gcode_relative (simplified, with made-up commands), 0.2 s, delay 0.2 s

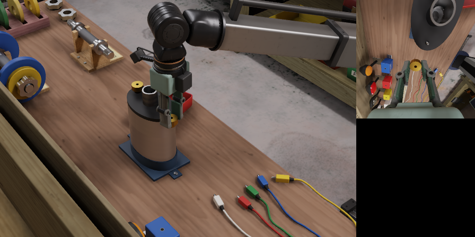R 914 -327 201, 0 0 -100, -97 -25 0, 27. Camera 1491 504 1011, -45 -63 -63, -80 60 -2

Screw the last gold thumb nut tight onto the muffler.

G91 G1 X-5.0 Y-15.3 Z-2.1 A0.0 B0.0 C8.2 S23.2
